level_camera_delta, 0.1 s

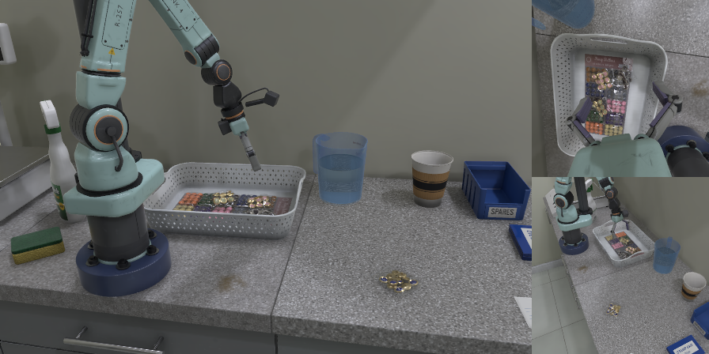R -41 374 938, 31 95 5, 17 0 -98, 92. Camera 521, -2 40 92, 100 4 0

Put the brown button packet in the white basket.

done
